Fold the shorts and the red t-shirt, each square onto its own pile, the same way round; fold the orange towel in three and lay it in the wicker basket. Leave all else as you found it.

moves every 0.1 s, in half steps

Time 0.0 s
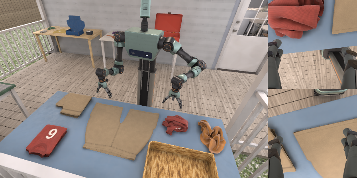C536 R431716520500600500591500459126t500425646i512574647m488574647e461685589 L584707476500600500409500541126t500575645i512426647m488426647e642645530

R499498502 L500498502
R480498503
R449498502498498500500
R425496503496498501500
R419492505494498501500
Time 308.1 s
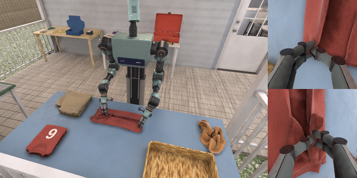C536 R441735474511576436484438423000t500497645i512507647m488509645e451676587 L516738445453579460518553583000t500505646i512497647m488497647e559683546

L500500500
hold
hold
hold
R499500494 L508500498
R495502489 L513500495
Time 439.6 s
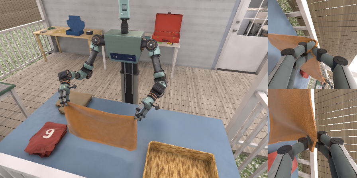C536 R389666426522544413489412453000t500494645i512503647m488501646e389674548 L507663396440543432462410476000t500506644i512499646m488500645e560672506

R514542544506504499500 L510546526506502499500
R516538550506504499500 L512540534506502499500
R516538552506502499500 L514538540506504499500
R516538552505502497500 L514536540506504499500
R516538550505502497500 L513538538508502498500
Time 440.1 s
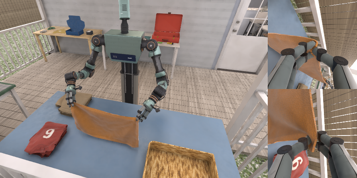C536 R393677438521548415486415449000t500494645i512503647m488501646e391678562 L510675405439547436460412473000t500506644i512499646m488500645e565674514

R516540550508502498500 L511540538508502498500
R516538550506502499500 L511538538506504499500
R516540552506504499500 L514540540506504499500
R516538552506504499500 L516538539506504499500
R516538550506502499500 L514536540506502499500
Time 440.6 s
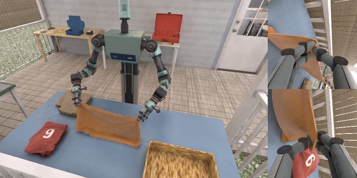C536 R397688451519552417484418445000t500494645i512503647m488501646e393680576 L513686414438552440458415469000t500506644i512499646m488500645e572675523

R516540550506502499500 L514538540506502499500
R516538550505502497500 L513538538506504499500
R516538550505502497500 L511538538506504499500
R516538550506504499500 L513538538506502499500
R516540552508504498500 L513538538508502498500
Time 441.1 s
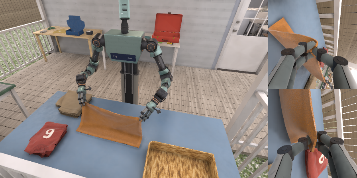C536 R402699464518556419481421441000t500494645i512503647m488501646e396680589 L517697424438555445457417466000t500506644i512499646m488500645e577675532

R516538552508502498500 L513540538508504498500
R516538550505502497500 L513540538506504499500
R516538552505504497500 L514538540506504499500
R516534552507504496500 L512534542507504496500
R517534554508502498500 L512534542507504496500
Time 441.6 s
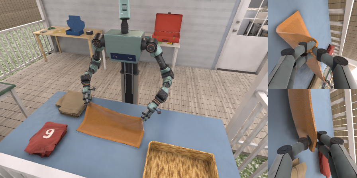C536 R406709477517560422477426437000t500494645i512503647m488501646e400677602 L520707434437560450454420462000t500506644i512499646m488500645e582673539

R517534554508502498500 L512536542507502496500
R517536554507504496500 L514536542510502498500
R516536552507504496500 L512534542510504498500
R517536554507504496500 L512534542507504496500
R517536554508502498500 L512536542507504496500
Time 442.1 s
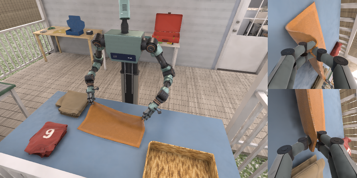C536 R410719490517565426474431433000t500494645i512503647m488501646e406674613 L523717445438565456451424458000t500506644i512499646m488500645e585672546

R517536554508502498500 L514536544508504498500
R517536554507504496500 L514536542508504498500
R516534552507504496500 L512534540507504496500
R516536552507504496500 L512534540507504496500
R516536552507504496500 L512536542509504496500
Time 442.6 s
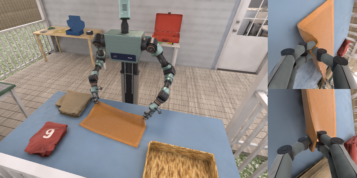C536 R415728504516569430470436430000t500494645i512503647m488501646e413669622 L526727456438569462447428455000t500506644i512499646m488500645e587670552

R516534552508502498500 L512534542508504498500
R517530554506502499500 L513528544508504498500
R518526557505502497500 L513522548507502496500
R518522559507502496500 L514516550507502496500
R517520556507502496500 L513514548507502496500
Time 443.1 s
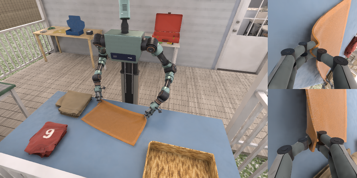C536 R419736519516573434467441426000t500494645i512503647m488501646e418662630 L530734468439573469444433452000t500506644i512499646m488500645e590667558

R510512535 L507508531
L502502510502502500500
hold
hold
hold
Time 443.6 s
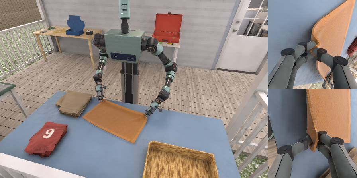C536 R421738523517574435466442426000t500494645i512503647m488501646e420660632 L531735472439574471443434451000t500506644i512499646m488500645e591665559

hold
hold
L500500500
hold
hold
L498500500
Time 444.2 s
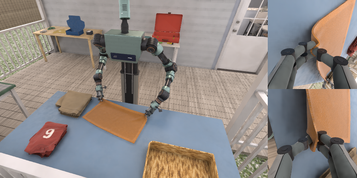C536 R421738523517574435466442426000t500494645i512503647m488501646e420660632 L531736472439574471443434451000t500506644i512499646m488500645e591665559

hold
hold
L500498500
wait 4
Rt500527482i500477486m500480487
Rt500508494i500497495m500499496
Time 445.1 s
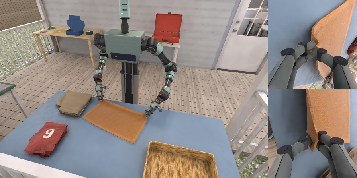C536 R421738523517574435466442426000t500494645i512503647m488501646e420660632 L531736472439574471443434451000t500506644i512499646m488500645e591665559

Rt500486500i500517499m500520500
Rt500478501i500523500m500524501
Rt500475502i500524500m500527501
Rt500485501i500514500m500515500
Rt500496500i500505500m500506500
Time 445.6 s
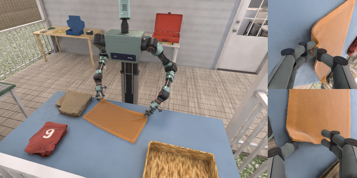C536 R421738523517574435466442426040t500470646i512528646m488527646e420660632 L531736472439574471443434451000t500506644i512499646m488500645e591665559

hold
Ri500499500m500499500
Ri500499500m500499500
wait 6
R495484514
R490468529
R490460537
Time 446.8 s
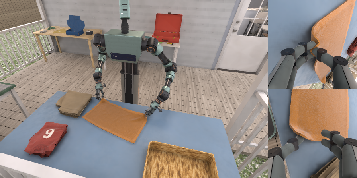C536 R419734527517574435466443426038t500472645i512527646m488527646e416657635 L531736472439574471443434451000t500506644i512499646m488500645e591665559

R491462533
R494476520
hold
hold
hold
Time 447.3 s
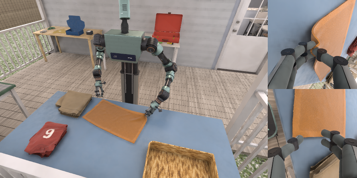C536 R419730530517574435466442426038t500472645i512527646m488527646e409650639 L531736472439574471443434451000t500506644i512499646m488500645e591665559

R499476496498504499500t500499500i500502500m500502500
R496456491497506497500
R496450484497506495500
R497454478495506495500t500499500
R499458469495508495500
